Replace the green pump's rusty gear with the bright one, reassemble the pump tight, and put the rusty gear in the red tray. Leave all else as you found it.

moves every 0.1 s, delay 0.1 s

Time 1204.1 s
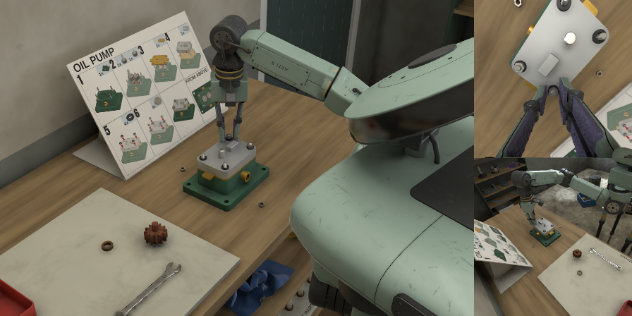C535 R493686540500600500400500493019e569654501

hold
R500500501500500500500
R500499501500499500481
hold
hold
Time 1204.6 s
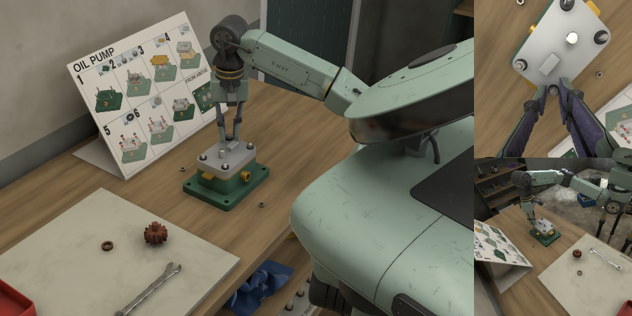C535 R493686541500600500400500491019e569654501

hold
hold
hold
hold
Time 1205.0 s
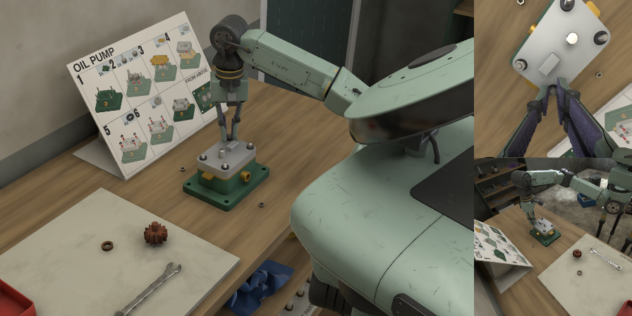C535 R493686541500600500400500491012e569654501

hold
R500500500500504500500
R500500500500523500500
R500500500500544500500
